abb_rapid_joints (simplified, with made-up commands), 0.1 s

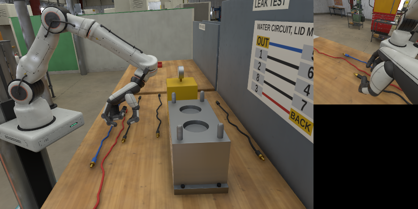R joints -28 31 96 -64 112 155, 534 74 51, 28 -40 -87, -82 -57 0, 21, tips 24 37 154, 24 97 156, 9 62 105, -14 57 94, -30 55 85. Torso joints 486. Base. Camera 1043 -531 464, -45 81 -38, 88 47 -6
MoveAbsJ [-28.1,30.7,95.5,-63.8,112.4,155.4], v10, fine, tool0;
g_MoveTo 21.3;
Set_thumb [23.9,36.8,154.3];
Set_index [23.9,96.8,156.4];
Set_middle [8.6,62.0,105.4];
Set_ring [-14.1,57.0,94.0];
Set_little [-29.9,55.1,84.9];
Set_torso [486.2];
Set_base [0.0,0.0,0.0];

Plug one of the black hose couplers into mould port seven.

MoveAbsJ [-27.9,31.0,95.3,-63.8,112.7,155.4], v20, fine, tool0;
g_MoveTo 21.5;
Set_thumb [23.8,36.7,154.6];
Set_index [23.7,95.8,155.6];
Set_middle [8.6,62.2,105.5];
Set_ring [-14.2,57.6,93.7];
Set_little [-29.5,55.1,84.9];
